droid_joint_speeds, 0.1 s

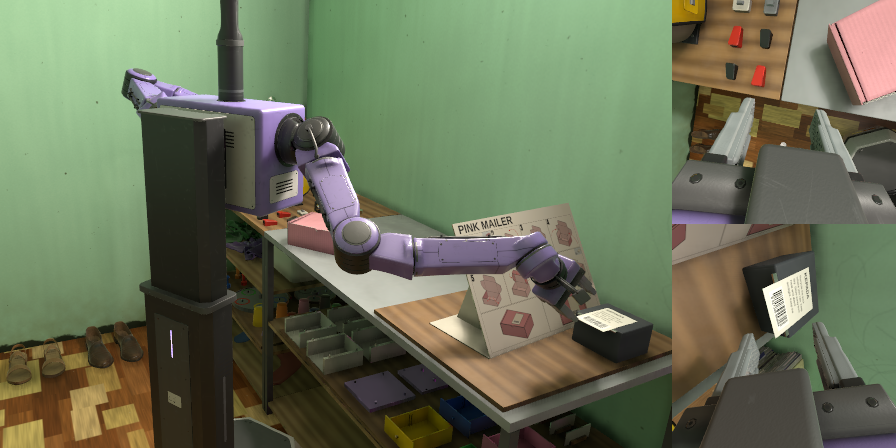R joints 136 143 72 79 -80 -60 -115, 217 -821 149, 69 -38 -62, 54 -30 78, 58. L joints 131 66 41 135 -99 -71 62, 477 241 226, 53 2 -85, -45 -84 -30, 59. Torso joints 778. Base. Camera -1010 -976 649, 81 51 -30, 54 -84 4

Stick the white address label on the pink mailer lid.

[0.09, -0.08, -0.17, -0.17, -0.02, 0.15, -0.12, 0.38, 0.00, -0.01, 0.00, -0.01, 0.01, 0.01, 0.00, 0.37, -0.001, 0.000, 0.000, 0.00]
